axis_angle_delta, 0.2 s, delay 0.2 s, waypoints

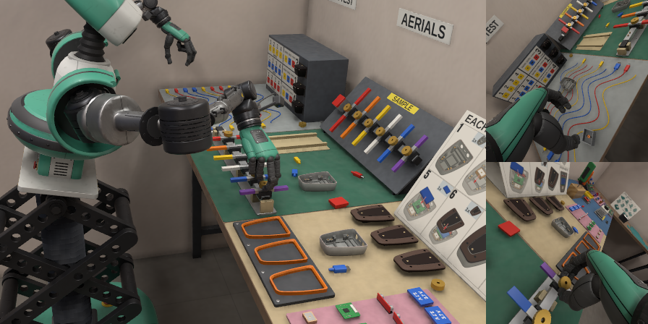R 464 -288 73, 0 0 -100, 24 -97 0, 18, tips 15 31 123, 24 63 125, 6 64 125, -10 43 56, -22 42 51. L 399 500 173, 0 1 -100, -90 43 0, 50, tips 15 -14 125, 24 -79 125, 7 -80 125, -10 -40 66, -21 -39 59. Base. Camera 64 -1384 670, 27 86 -42, 96 -28 4

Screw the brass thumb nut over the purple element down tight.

right rotation: 0.00 0.00 1.00 9.6; gripper: 1.8; thumb: 0.0 -0.1 0.0; index: 0.0 0.1 0.0; middle: 0.0 0.1 0.0; ring: 0.0 0.0 0.0; little: 0.0 0.0 0.0
left position: 0.0 0.0 0.1; gripper: 5.0; thumb: 0.0 0.1 0.0; index: 0.1 0.0 0.0; middle: 0.0 0.0 0.0; ring: 0.0 0.0 0.0; little: 0.0 0.0 0.0
base: 0.0 0.0 0.0
